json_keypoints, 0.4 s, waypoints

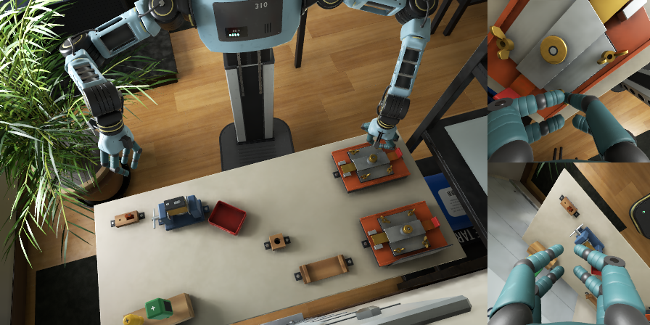R 493 -395 329, 31 -12 -94, -75 58 -32, 14, tips 19 -15 131, 19 15 131, -19 15 131, -19 -15 131. L 383 401 59, 0 0 -100, -56 -83 0, 0, tips 2 -3 131, 19 -13 105, -19 -13 105, -19 13 105. Base. Camera 925 -53 1138, -44 -2 -90, 10 99 -7
{"right": {"points": [456.0, -380.2, 442.4, 505.4, -404.6, 334.5, 479.9, -385.1, 323.7], "thumb": [19.0, -14.8, 131.1], "index": [18.6, 15.1, 131.3], "middle": [-18.6, 15.0, 131.0], "ring": [-18.6, -15.0, 131.0]}, "left": {"points": [382.4, 401.0, 179.0, 377.0, 393.1, 59.0, 388.2, 409.7, 59.0], "thumb": [1.6, -3.0, 131.2], "index": [18.6, -12.7, 105.5], "middle": [-18.6, -13.0, 105.2], "ring": [-18.6, 12.7, 105.4]}, "base": [0.0, 0.0, 0.000]}

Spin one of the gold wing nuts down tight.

{"right": {"points": [454.8, -378.9, 443.4, 504.6, -403.5, 335.7, 479.0, -383.9, 324.7], "thumb": [19.0, -14.7, 131.1], "index": [18.6, 15.9, 130.9], "middle": [-18.6, 15.8, 131.1], "ring": [-18.6, -15.3, 130.7]}, "left": {"points": [405.6, 427.0, 179.0, 399.8, 418.8, 59.0, 411.1, 435.4, 59.0], "thumb": [0.6, 0.0, 132.1], "index": [18.6, -13.3, 105.6], "middle": [-18.6, -13.0, 106.0], "ring": [-18.6, 13.1, 106.1]}, "base": [0.0, -0.1, 0.000]}
